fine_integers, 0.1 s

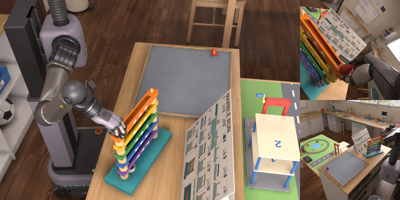R 313 -573 1106, 5 6 -100, 93 -36 3, 21, tips 15 24 104, 18 61 106, 2 54 105, -9 34 56. Base. Camera 447 -1278 1961, -2 70 -71, 100 -1 -3
31283,-57317,110598,-25686,-17668,-1201,2094,1485,2405,10441,1767,6096,10597,248,5423,10478,-856,3403,5565,0,0,0

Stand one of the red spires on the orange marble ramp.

31297,-57274,110604,-25685,-17659,-1202,2156,1430,2349,10441,1775,6248,10598,297,5627,10581,-857,3400,5570,4,19,-1
